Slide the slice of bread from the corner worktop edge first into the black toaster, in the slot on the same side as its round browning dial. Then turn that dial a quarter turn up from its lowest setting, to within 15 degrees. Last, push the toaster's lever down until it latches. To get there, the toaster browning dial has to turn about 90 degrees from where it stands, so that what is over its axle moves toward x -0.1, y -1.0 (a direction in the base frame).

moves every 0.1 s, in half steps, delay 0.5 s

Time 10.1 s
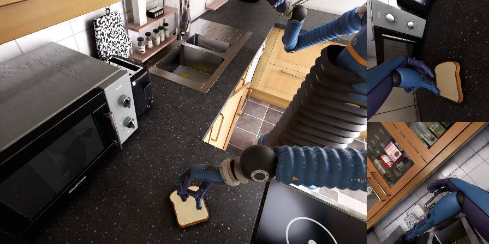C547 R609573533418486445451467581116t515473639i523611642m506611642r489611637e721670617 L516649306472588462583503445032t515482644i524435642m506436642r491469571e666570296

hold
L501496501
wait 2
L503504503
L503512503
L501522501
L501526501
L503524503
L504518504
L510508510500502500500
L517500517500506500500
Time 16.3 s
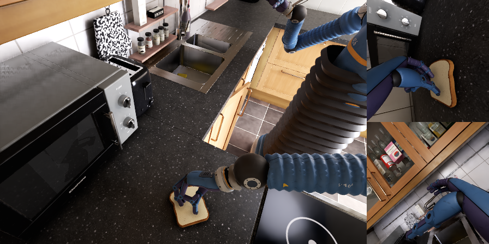C547 R609573533418486445451467581116t515473639i523611642m506611642r489611637e721670616 L514657306472588462583503445032t515482644i524435642m506436642r491469571e663572297

L553496560500526500500t499500500e528490492
L554496564501528499500e528494492
L556496563501530499500
L556496566501532499500
L556496566500534500500t501500500i500500501
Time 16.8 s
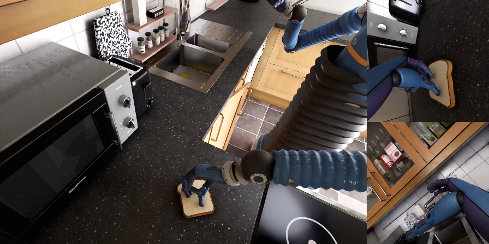C547 R609573533418486445451467581116t515473639i523611642m506611642r489611637e721670616 L520658313468588465577503436032t515482644i524435642m506436642r491469571e667569296

L556496566501534499500
L554496564501532499500
L554496564501532499500
L554496564501532499500
L547496557501530501500i500500499
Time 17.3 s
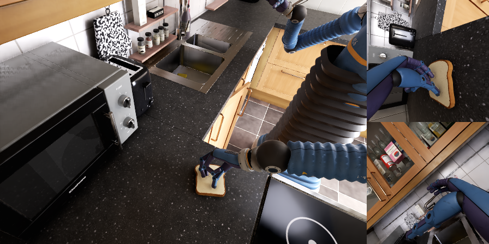C547 R609573533418486445451467581116t515473639i523611642m506611642r489611637e721670616 L535658332460588476555503417032t514482644i524435642m506436642r491469571e678565293

L540496547500524500500
L529496533501518499500
L520496520501512499500
L510496510
hold
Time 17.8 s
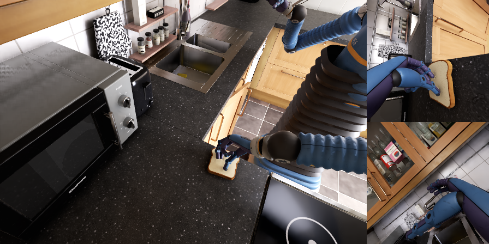C547 R609573533418486445451467581116t515473639i523611642m506611642r489611637e721670616 L549658349454588489529503404032t515482644i524435643m506436642r491469571e684567291

L503496503
hold
hold
hold
L503492500
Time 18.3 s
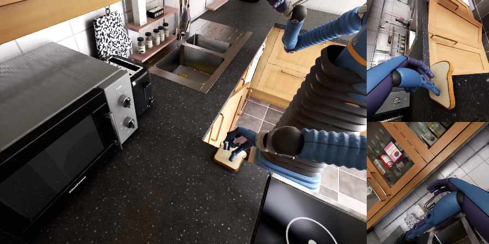C547 R609573533418486445451467581116t515473639i523611642m506611642r489611637e720670616 L554658356453588495517503402032t515482644i524435642m506436642r491469571e685568291

L503488503499500499500t500502500i500498500m500498500
L506484509493500496500t500505500i500494500m500494500
L508482514487498490500t500509499i500491500m500491500
L511482520480498486500
L514484526476496481500
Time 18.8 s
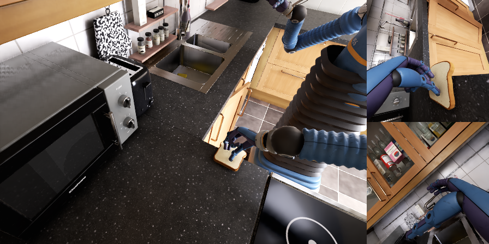C547 R609573533418486445451467581116t515473639i523611642m506611642r489611637e721670616 L554658356454588495517503402032t515482644i524435642m506436642r491469571e685568291

L515488527473496478500
L515488527472496477500t500502500
L515488527471496478500
L515490527471496478500
L515490527472496477500
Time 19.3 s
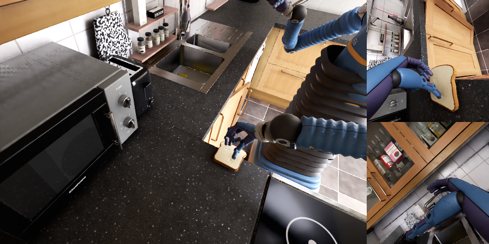C547 R609573533418486445451467581116t515473639i523611642m506611642r489611637e721670616 L556655358461591485518491402048t515489644i524426642m506427642r491469571e682565292

L515492530472496477500
L514494528471494478500
L512500527471494478500
L508514523472492480500
L504528518471492481500
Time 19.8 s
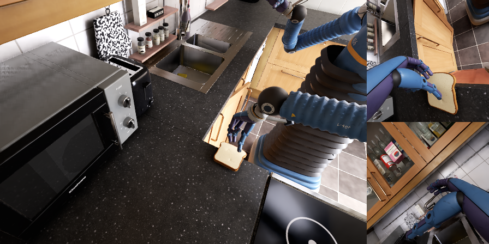C547 R609573533418486445451467581116t515473639i523611642m506611642r489611637e720670616 L561653364483589458516461410050t515491644i524426642m506426642r491469571e667568296

L500534511472492483500
L494534506476492487500
L490524493483492491500
L488512481489496494500
L485502473
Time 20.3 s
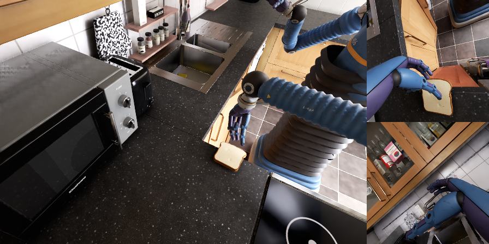C547 R609573533418486445451467581116t515473639i523611642m506611642r489611637e720670616 L564654369500578438512438422050t515491644i524426642m506426642r491469571e653577301

L485498470
L488496476
L493496487t500499500i500501500m500502500
L496498504500500500500t500495500i500504500m500505500
L498498518
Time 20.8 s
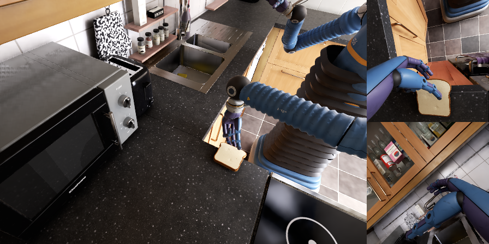C547 R609573533418486445451467581116t515473639i523611642m506611642r489611637e720670616 L561661366511566426509425434051t515491644i524426642m506426642r491469571e642586308

L500496517t500495500i500504500m500505500
Lt500499500i500499500m500501500
Lt500497500i500501500m500502499r500499498
Lt500499500m500501500r500500499
Lt500495500i500505500m500505500
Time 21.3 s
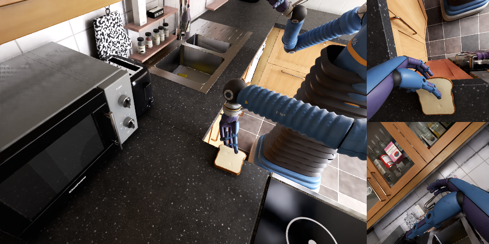C547 R609573533418486445451467581116t515473639i523611642m506611642r489611637e720670616 L558661364511567426509425434042t515487644i524429642m506430642r491469571e641586308

Lt500493500i500507500m500508500r500500501
Lt500490500i500510500m500510500
Lt500495500i500511500m501506500
Lt500495500i500504500m500505500
Lt500495500i500504500m500504500
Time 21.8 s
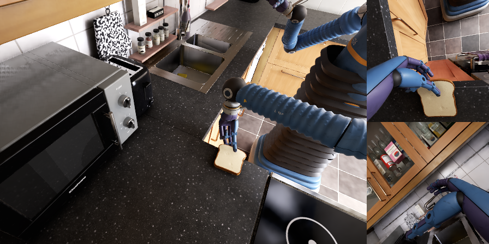C547 R609573533418486445451467581116t515473639i523611642m506611642r489611637e720670616 L558661364511567426509425434037t515483644i524431642m506433642r491468570e641587308

Lt500498500i500501500m500501500
Lt500498500i500502500m500501499r500500498
Lt500498500i500502500r500500497
Lr500500497
Lr500499498
Lt500498500m500501500r500499498
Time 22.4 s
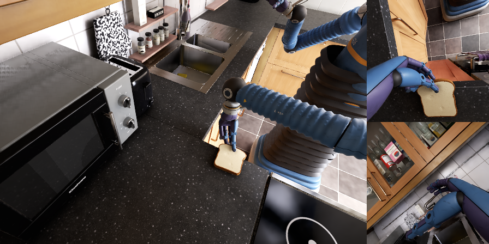C547 R609573533418486445451467581116t515473639i523611642m506611642r489611637e720670616 L558661365511567426509425434013t515473644i524444642m506445642r491468571e641587308

hold
L504496504
L508496511t500498500m500501500
L511496517
L512496519
L511496514t500499500i500500499m500499500
Lt500505500i500494500m500494500r500501502
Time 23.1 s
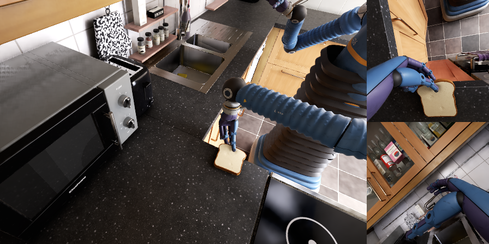C547 R609573533418486445451467581116t515473639i523611642m506611642r489611637e720670616 L558661365511567426509425434012t515472644i524445642m506445642r491467566e641587308

Lt500511500i500489500m500489500r500501504
Lt500512500i500488500m500489500r500501504
hold
Li500497500m500497500
hold
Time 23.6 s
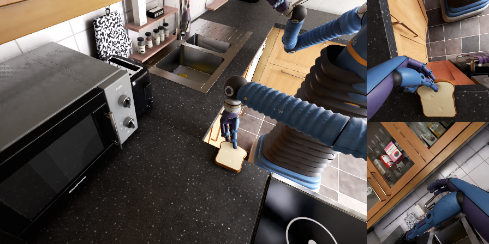C547 R609573533418486445451467581116t515473639i523611642m506611642r489611637e720670616 L560661368511566426509425434011t515472644i524446642m506445642r491467566e640587309

hold
L503496503
L503496506
L501496507
L500496508
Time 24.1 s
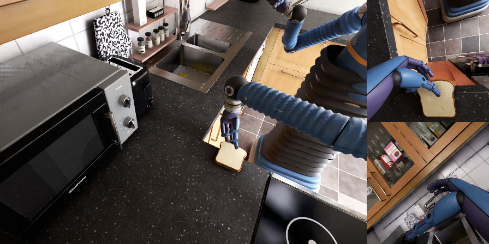C547 R609573533418486445451467581116t515473639i523611642m506611642r489611637e720670616 L560661368511567426509425434037t515485644i524432642m506432642r491469570e640587309

L500496508
L501496507
L503496506
hold
hold
hold
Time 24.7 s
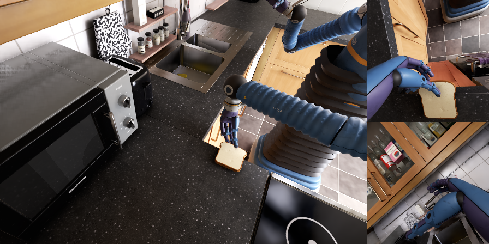C547 R609573533418486445451467581116t515473639i523611642m506611642r489611637e720670616 L560662370511567426509425434038t515485644i524432642m506432642r491469570e639588309

L504498499500498500500t500504500i500497500m500496500
L504498496500496500500t500507499i500493500m500493500
L506500492500494500500t500509499i500491500m500492500
L507500490500492500500i500494500
L509500489500492500500
L509500489500492500500m500499500
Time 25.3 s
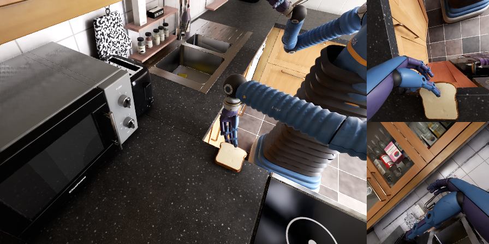C547 R609573533418486445451467581116t515473639i523611642m506611642r489611637e720670616 L560662370512567426510425434039t515486644i524432642m506431642r491469570e639588310

L504500487500494500500
L499498482501496501500
L495496477
L492496474499498501500
L490496479
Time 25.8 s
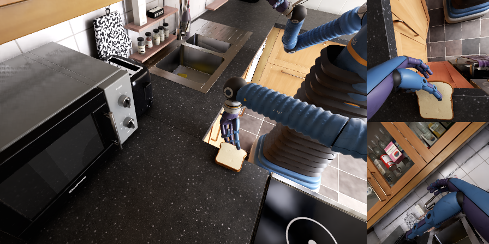C547 R609573533418486445451467581116t515473639i523611642m506611642r489611637e720670616 L561663368516567427513425435056t515494644i524423642m506423642r491469570e640587309

L495494486t500498500i500502500m500502500
L499490496t500495500i500505500m500505500
L500486500
L501486504t500495500i500505500m500505500
L501486504t500494500i500506500m500506500
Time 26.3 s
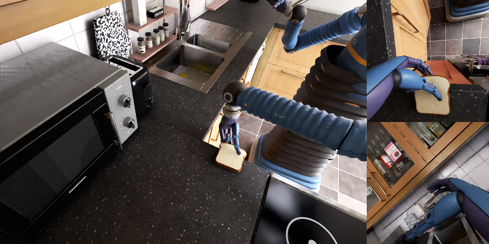C547 R609573533418486445451467581116t515473639i523611642m506611642r489611637e720670616 L560663362518567428516425435056t515494644i524423642m506423642r491469570e642586307

L500488506t500492500i500508500m500508500
L500492506t500491500i500509500m500510500
L501494504t500490500i500510500m500510500
L501494504t500495500i500510500
L500496506t500495500i500505500m500505500
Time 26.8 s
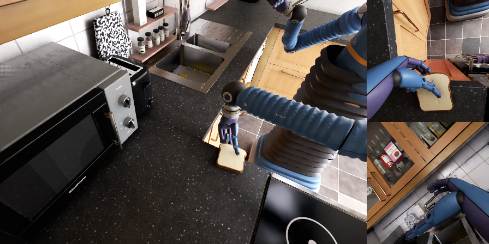C547 R609573533418486445451467581116t515473639i523611642m506611642r489611637e720670616 L559661361518566428516425435040t515485644i524430642m506431642r491469570e642586307

L501500507t500499500i499500500m500501500
L501500507t500497500i499500500m500501500r500500498
L501500507t500497500m500501499r500499497
hold
Lr500500498
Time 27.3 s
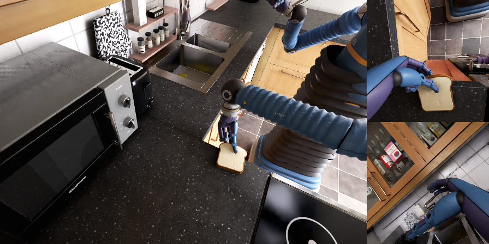C547 R609573533418486445451467581116t515473639i523611642m506611642r489611637e720670616 L559660362518567428516425435016t515474644i524444642m506443642r491469570e642586308

Li500501499
Lr500500499
Lm500501500
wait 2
L500494500504498499500
L499488499507496499500
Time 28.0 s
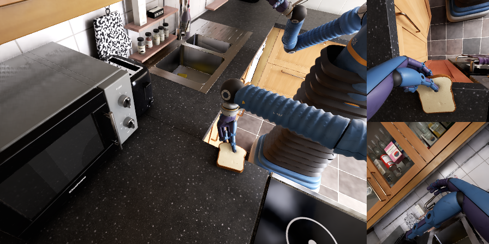C547 R609573533418486445451467581116t515473639i523611642m506611642r489611637e720670616 L558661363518566427516425435012t515472644i523445642m506445642r491468566e640587308

L496482499513494496500
L492476497517492495500
L489468494523488492500
L486464491530486491500
L486462491533484491500
L485460493534484489500
L485460493533484488500
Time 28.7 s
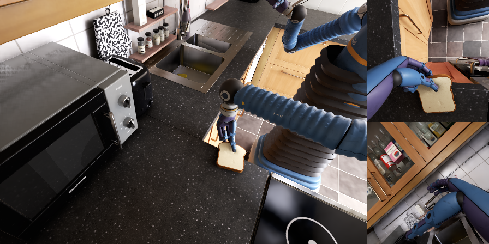C547 R609573533418486445451467581116t515473639i523611642m506611642r489611637e720670616 L557660363522571433516429431012t515471644i523445642m506445642r491468566e641586308

L483462491533484488500i500501500
L483462491533482491500
L485462490533482491500
L485462493530482491500
L480460500528482492500
